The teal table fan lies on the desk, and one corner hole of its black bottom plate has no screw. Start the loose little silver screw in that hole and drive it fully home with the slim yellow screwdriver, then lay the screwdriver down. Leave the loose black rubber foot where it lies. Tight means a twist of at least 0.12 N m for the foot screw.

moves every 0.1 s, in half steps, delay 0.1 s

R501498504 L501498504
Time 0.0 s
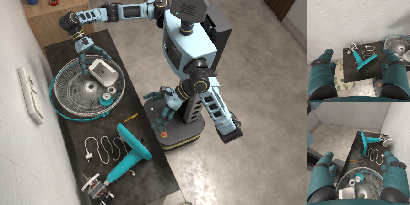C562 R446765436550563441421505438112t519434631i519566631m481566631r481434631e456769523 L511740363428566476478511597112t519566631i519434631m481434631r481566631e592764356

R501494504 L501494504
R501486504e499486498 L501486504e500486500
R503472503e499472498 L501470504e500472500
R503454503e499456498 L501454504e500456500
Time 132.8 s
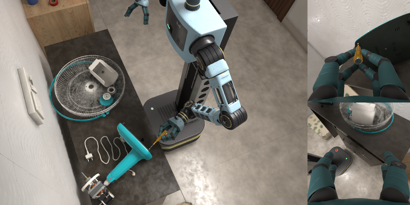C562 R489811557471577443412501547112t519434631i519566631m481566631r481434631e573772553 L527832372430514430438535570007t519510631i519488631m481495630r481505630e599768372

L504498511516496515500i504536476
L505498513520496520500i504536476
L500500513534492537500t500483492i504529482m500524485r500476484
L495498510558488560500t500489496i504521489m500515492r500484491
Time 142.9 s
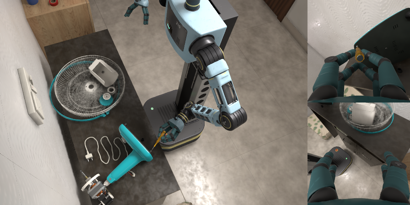C562 R489811557471577443412501547112t519434631i519566631m481566631r481434631e573772553 L527832371430514430442545568007t519511631i519488630m481495630r481504630e598767371

L499500504520496520500i502535478
L506498511519496519500i502535478
L509496514516496515500i502535478
L508496512523496524500t500480490i503530483m500526483r500474483
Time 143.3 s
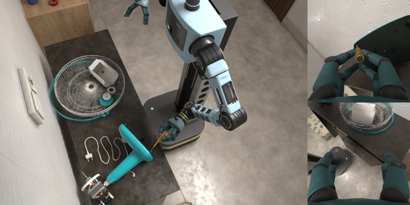C562 R489811556471577443412501547112t519434631i519566631m481566631r481434631e573772553 L528832372430514430437532570007t518511631i519488630m481495630r481504630e599767371

L503494508540492541500t500486494i503522489m500518490r500482490
L498494505565486568500t500488496i503518492m500514493r500486493
L497494503585482589500t500486494i503522489m500518490r500482490
L498492501598480601500t500483492i503526487m500522487r500478487
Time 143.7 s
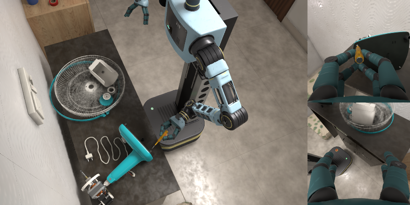C562 R489811557471577443412501547112t519434631i519566631m481566631r481434631e573772553 L528831373430515430429499571008t518511631i519487631m481494630r481505630e599767371

L497490499602478606500t500481490i503529484m500525484r500475484
L499490498604478607500t500478488i503532481m500528481r500472481
L501492496604478607500t500477487i502535478m500530478r500470478
L502492495604478607500t500477487i502535477r500469477
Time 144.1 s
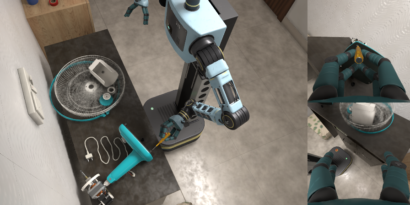C562 R489811557471577443412501547112t519434631i519566631m481566631r481434631e573772553 L528829372430515430445427540007t518510631i519487631m481495630r481505630e601766372

L502494495604478607500i502535477m500530478
L502494495605476609500i502535477
L504496494605476609500i502535477
L505498496604476607500i502535477e502496499
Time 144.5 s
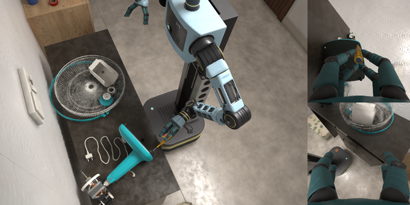C562 R489811557471577443412501547112t519434631i519566631m481566631r481434631e573772553 L528828371430515430505403475007t518510631i519487631m481495630r481505630e603765372

L507502495602478608500i502535477
L507504495602478608500i502535477
L506504494605478609500i502535477
L505504496605478609500i502535477
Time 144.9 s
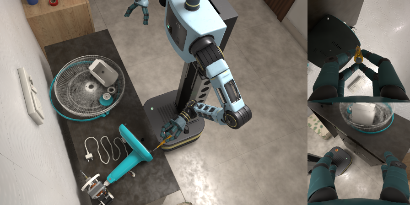C562 R489811557471577443412501547112t519434631i519566631m481566631r481434631e573772553 L530829371430514430557452434007t518510631i519487631m481495630r481505630e603764372

L503506497605478609500i502535477
L504508499604478607500i502535477
L502508499604478607500i502535477
L501508502604478607500i502535477
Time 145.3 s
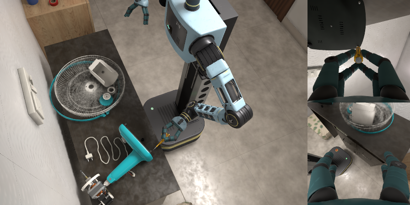C562 R489811557471577443412501547112t519434631i519566631m481566631r481434631e573772553 L530830370430514430570533437007t518510631i519487631m481495630r481505630e605765373

L499508503604478607500i502535477
L497508503605478609500i502535477
L498508505605478609500i502535477e501508508
L496506506605478609500i502535477e501508508
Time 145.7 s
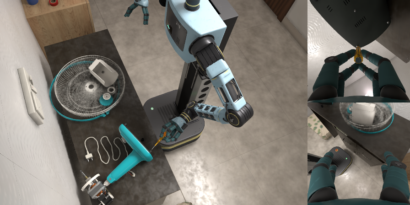C562 R489811557471577443412501547112t519434631i519566631m481566631r481434631e573772553 L530831370430515430542587476007t518510631i519487631m481495630r481505630e606766375

L496504506599480603500i502535477
L495502504585482589500i502535477
L495502504565486568500i502535477
L495502504545490548500i502535477
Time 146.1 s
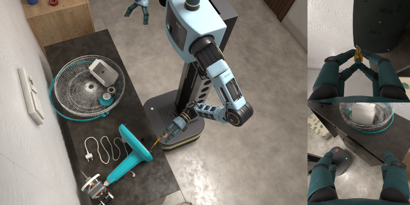C562 R489811557471577443412501547112t519434631i519566631m481566631r481434631e573772553 L529832371430515430486593534007t518510631i519487631m481495630r481505630e606767376

L497502503528494530500i502535477
L498500501i502535477
Lt501481490i502531482m500526483r500474482
Lt501486494i502523489m500518490r500482489
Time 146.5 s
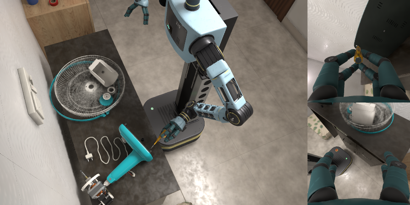C562 R489811557471577443412501547112t519434631i519566631m481566631r481434631e573772553 L529832372430514430473585545007t518510631i519487631m481495630r481505630e606767377

Lt500489496i502518492m500514493r500486493
L500500500500500500500i502519492
Li502519491
Li502519491
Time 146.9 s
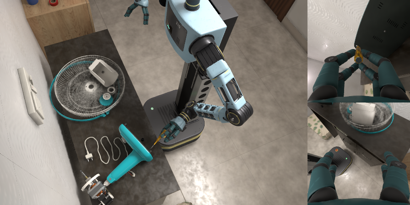C562 R489811557471577443412501547112t519434631i519566631m481566631r481434631e573772553 L529832372430514430473585545008t518511631i519487631m481494630r481505630e606767377

Li502519491
L501500497i502519492
L502500495i502519492
L504500492i502519492
L505500490i502519491
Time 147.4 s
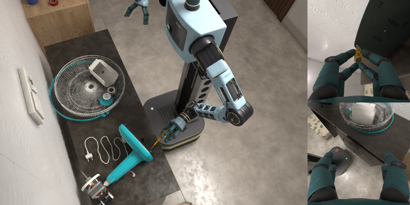C562 R489811557471577443412501547112t519434631i519566631m481566631r481434631e573772553 L530832371430514430473585545008t518511631i519487631m481494630r481505630e606767377

Li502519491
L502500495i502519491
Li502519491
Li502519491
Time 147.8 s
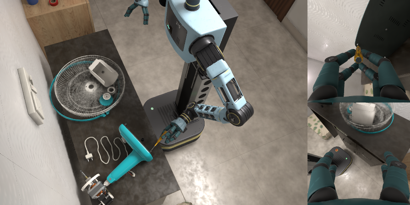C562 R489811557471577443412501547112t519434631i519566631m481566631r481434631e573772553 L530832370430514430473585545008t518511631i519487631m481494630r481505630e607766376

Li502519491
Li502519491
Li502519491
Li502519491
L499500498i502519491
L497500497i502519491
L495502493i501519491
L493502492i501519491
L492502490i501519491
Li501519491
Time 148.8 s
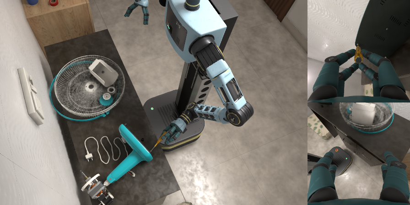C562 R489811557471577443412501547112t519434631i519566631m481566631r481434631e573772553 L530832369430514430473585545008t518511631i519487631m481494630r481505630e606766376

Lt500487494i501521490m500517491r500483490
Lt501484493i501524488m500520489r500480488
Lt501482491i501528485m500523486r500476485
Lt500480490i501531482m500526483r500474483
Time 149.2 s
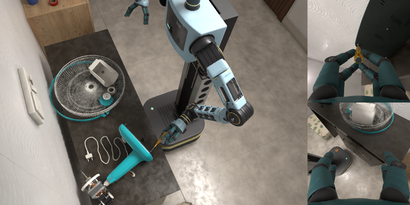C562 R489811557471577443412501547112t519434631i519566631m481566631r481434631e573772553 L530832369430514430473585545007t518511631i519487631m481495630r481505630e606766376

Lt500477487i501534478m500529479r500470479
L494500496499500498500i501535477m500530478r500469478
L496500495486504484500t500477487i501535477
L495498493466508463500i501535477
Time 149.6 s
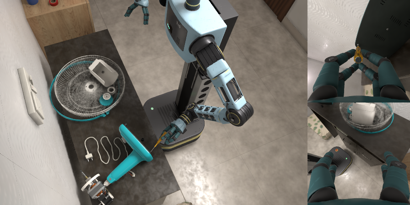C562 R489811557471577443412501547112t519434631i519566631m481566631r481434631e573772553 L529832369430514430473586544007t518510631i519487631m481495630r481505630e606766376

L497494492438512435500
L497492491416516413500
L495490491401520397500
L495490493395522391500e489490483
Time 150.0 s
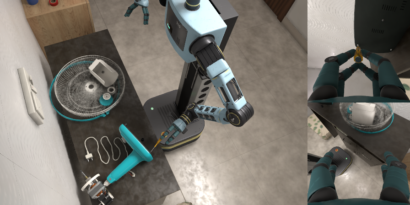C562 R489811557471577443412501547112t519434631i519566631m481566631r481434631e573772553 L530831368430514430507599513007t519510631i519487631m481495630r481505630e606765374

L494488494394522389500e488490483
L492488496392522388500e488492485
L489490500392522388500e490496489
L490492501392522388500
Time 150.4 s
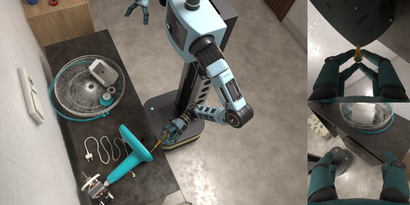C562 R489811557471577443412501547112t519434631i519566631m481566631r481434631e573772553 L529829368430514430553575462007t519510631i519487631m481495630r481505630e604764372

L488494502392522388500
L487494505392522388500
L485498505392522388500i501535477
L487500505392522390500i501535477
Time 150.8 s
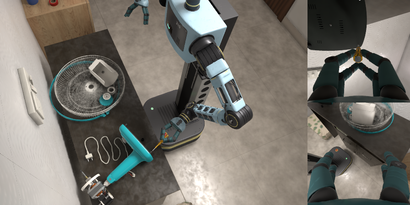C562 R489811557471577443412501547112t519434631i519566631m481566631r481434631e573772553 L528828369430515430569489428007t519510631i519487631m481495630r481505630e603764371

L487504505392522390500i501535477
L489506504392524388500i501535477
L489508504392524388500i501535477
L491510503392524388500i501535477
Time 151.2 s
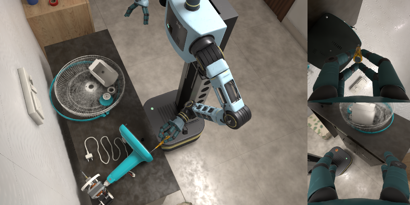C562 R489811557471577443412501547112t519434631i519566631m481566631r481434631e573772553 L527829370430515430531418452007t519510631i519487631m481495630r481505630e602765372

L491512503392522390500i501535477
L494512500392522390500i502535477e485510499
L497512497392524388500i502535477
L499514496392524388500i502535477
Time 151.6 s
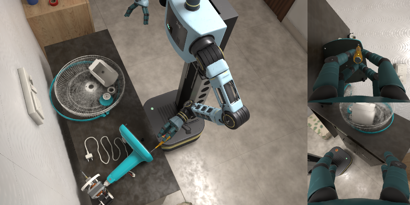C562 R489811557471577443412501547112t519434631i519566631m481566631r481434631e573772553 L526830371430514430472404508007t519510631i519487631m481495630r481505630e600767372

L500512494392524388500i502535477
L502512493392524388500i502535477
L503508490392524388500i502535477
L503508490395522391500i502535477
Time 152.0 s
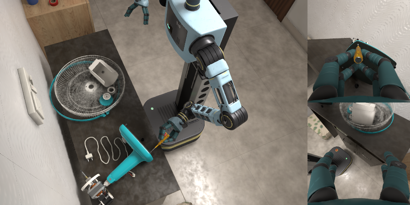C562 R489811557471577443412501547112t519434631i519566631m481566631r481434631e573772553 L527832371430514430432458560007t519510631i519487631m481495630r481505630e599767371

L503506490409520405500i502535477
L501502491428516424500i502535477
L500502494455510452500i502535477
L498502494476506475500i502535477
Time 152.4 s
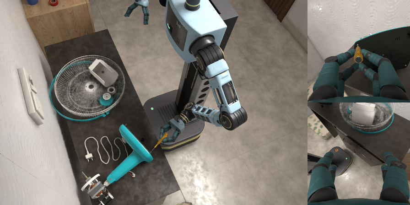C562 R489811557471577443412501547112t519434631i519566631m481566631r481434631e573772553 L528833370430514430434526571007t519510631i519487631m481495630r481505630e598767371

Li502535477
Li502535477
Li502535477
Li502535477
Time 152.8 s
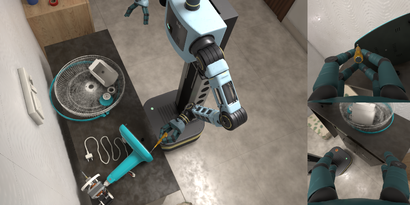C562 R489811557471577443412501547112t519434631i519566631m481566631r481434631e573772553 L528833369430514430438535570007t519510631i519487631m481495630r481505630e598767371

L496500499506498504500i502535477
L496500501516496515500i502535477
L500498506522496520500i502536477
L506498511i502536477
L508498512516498515500i502536476
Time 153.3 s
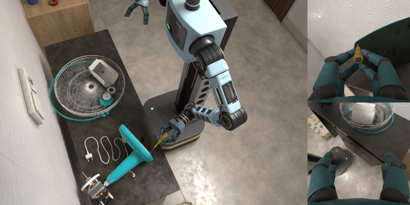C562 R489811557471577443412501547112t519434631i519566631m481566631r481434631e573772553 L528833370430514430434525571007t518510631i519487631m481495630r481505630e599767371

L505498513527494527500t500483491i503529483m500524485r500476484
L499496509547490549500t500489496i503521490m500515492r500484491
L494496508569486573500t500490496i503519491m500514493r500486492
L494496506586482590500t500487495i503522489m500517491r500482490
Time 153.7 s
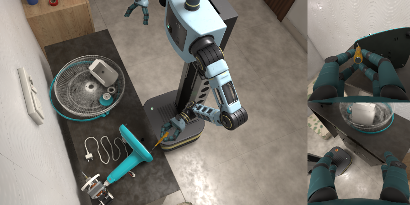C562 R489811557471577443412501547112t519434631i519566631m481566631r481434631e573772553 L529832372430515430429501571008t518511631i519487631m481495630r481505630e599767372

L493494505595480600500t500484493i503525487m500521488r500479488
L492490503600478602500t500481491i503528484m500524485r500476485
L494488502601478604500t500479489i502531481m500527482r500473482e501496497
L496488501601478604500t500478488i502534478m500529479r500470479
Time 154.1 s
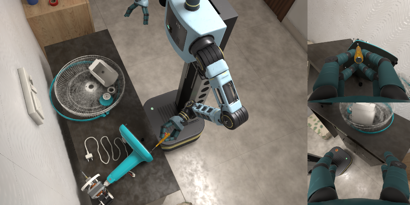C562 R489811557471577443412501547112t519434631i519566631m481566631r481434631e573772553 L528831372430514430442432544007t518511631i519487631m481495630r481505630e600767372

L498488501599478605500t500477487i502536476m500530478r500469477
L499490498599480605500i502536476
L502490495599480605500i502536476
L504490494601480604500i502535476
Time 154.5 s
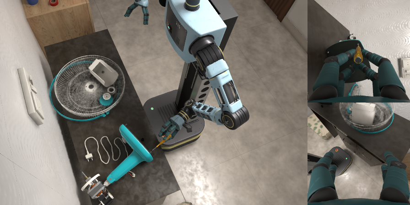C562 R489811557471577443412501547112t519434631i519566631m481566631r481434631e573772553 L528829372430514430490401490007t518510631i519488631m481495630r481505630e601766372

L504490494601478604500i502535476
L506492492601478604500i502535476
L506494492601478604500i502535477
L507498491602480606500i502535477
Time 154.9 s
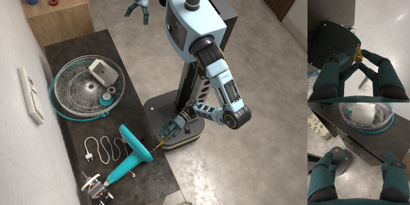C562 R489811557471577443412501547112t519434631i519566631m481566631r481434631e573772553 L528828371430514430539426446007t518510631i519488631m481495630r481505630e602764372

L508502493602480606500i502535477
L508504493602478606500i502536477
L509506495601478604500i502536477e503498501
L507506495601478604500i502536476
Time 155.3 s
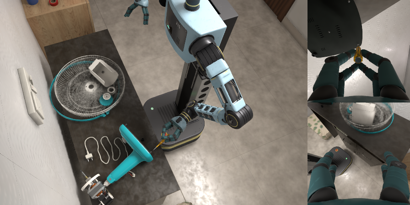C562 R489811557471577443412501547112t519434631i519566631m481566631r481434631e573772553 L530828370430514430571508430007t518510631i519488631m481495630r481505630e604763372

L507508495601480604500i502536476
L505510496601480604500i502535476
L504512499601480604500i502535476
L501512502601478604500i502536477
